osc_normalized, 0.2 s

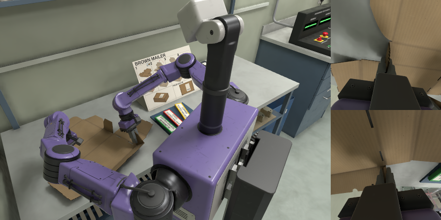R 463 -125 41, -32 4 -95, -2 -100 -3, 7. L 636 119 37, -3 -3 -100, 0 -100 3, 7. Base. Camera -123 469 856, 45 -65 -61, -83 -56 -1

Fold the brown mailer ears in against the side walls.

[0.033, 0.003, -0.009, -0.007, 0.219, 0.010, 1.00, 0.000, 0.000, 0.000, 0.000, 0.000, 0.000, 0.99, 0.000, 0.000, 0.000]
